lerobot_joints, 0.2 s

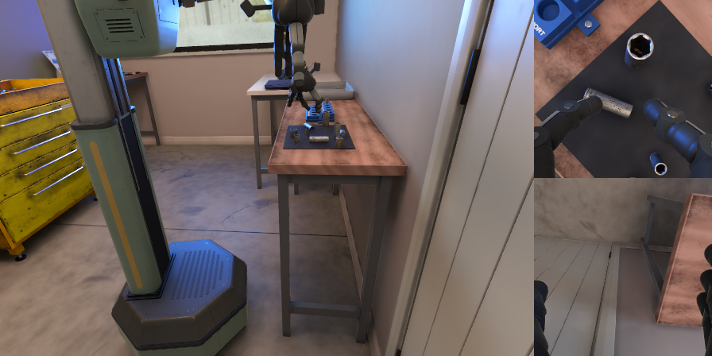R joints 138 56 -133 124 -75 20 61, 435 -314 1063, 0 0 -100, 0 100 0, 126, tips 0 -75 145, 23 74 147, 0 74 147, -23 74 147. L joints 97 14 -121 99 -74 -22 -61, 568 133 888, 37 26 -89, 54 -84 -2, 34, tips 0 27 145, 23 -102 129, 0 -25 146, -23 -102 129. Torso joints 769. Base. Camera 353 -914 1128, 3 90 -44, 100 -5 -5
{"right_j1.pos": 137.5, "right_j2.pos": 56.0, "right_j3.pos": -132.7, "right_j4.pos": 124.0, "right_j5.pos": -75.4, "right_j6.pos": 19.6, "right_j7.pos": 60.9, "right_grip.pos": 100, "right_thumb_x.pos": 0.0, "right_thumb_y.pos": -75.3, "right_thumb_z.pos": 145.1, "right_index_x.pos": 23.0, "right_index_y.pos": 73.6, "right_index_z.pos": 146.7, "right_middle_x.pos": 0.0, "right_middle_y.pos": 73.6, "right_middle_z.pos": 146.7, "right_ring_x.pos": -23.0, "right_ring_y.pos": 73.6, "right_ring_z.pos": 146.7, "left_j1.pos": 96.9, "left_j2.pos": 14.3, "left_j3.pos": -120.5, "left_j4.pos": 99.2, "left_j5.pos": -73.8, "left_j6.pos": -21.6, "left_j7.pos": -61.5, "left_grip.pos": 27, "left_thumb_x.pos": 0.0, "left_thumb_y.pos": 27.0, "left_thumb_z.pos": 144.9, "left_index_x.pos": 23.0, "left_index_y.pos": -102.3, "left_index_z.pos": 129.5, "left_middle_x.pos": 0.0, "left_middle_y.pos": -25.1, "left_middle_z.pos": 146.5, "left_ring_x.pos": -23.0, "left_ring_y.pos": -102.5, "left_ring_z.pos": 128.9, "t1.pos": 769.4, "forward.pos": 0.0, "left.pos": 0.0, "turn_left.pos": 0.0}

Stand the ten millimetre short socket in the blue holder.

{"right_j1.pos": 137.5, "right_j2.pos": 56.0, "right_j3.pos": -132.7, "right_j4.pos": 124.0, "right_j5.pos": -75.3, "right_j6.pos": 19.6, "right_j7.pos": 60.9, "right_grip.pos": 100, "right_thumb_x.pos": 0.0, "right_thumb_y.pos": -75.3, "right_thumb_z.pos": 145.1, "right_index_x.pos": 23.0, "right_index_y.pos": 73.6, "right_index_z.pos": 146.8, "right_middle_x.pos": 0.0, "right_middle_y.pos": 73.6, "right_middle_z.pos": 146.8, "right_ring_x.pos": -23.0, "right_ring_y.pos": 73.6, "right_ring_z.pos": 146.8, "left_j1.pos": 94.8, "left_j2.pos": 10.3, "left_j3.pos": -118.2, "left_j4.pos": 97.6, "left_j5.pos": -73.9, "left_j6.pos": -19.4, "left_j7.pos": -60.5, "left_grip.pos": 28, "left_thumb_x.pos": 0.0, "left_thumb_y.pos": 27.2, "left_thumb_z.pos": 144.8, "left_index_x.pos": 23.0, "left_index_y.pos": -102.2, "left_index_z.pos": 129.5, "left_middle_x.pos": 0.0, "left_middle_y.pos": -25.7, "left_middle_z.pos": 146.3, "left_ring_x.pos": -23.0, "left_ring_y.pos": -102.6, "left_ring_z.pos": 128.8, "t1.pos": 769.4, "forward.pos": -0.1, "left.pos": 0.0, "turn_left.pos": 0.0}
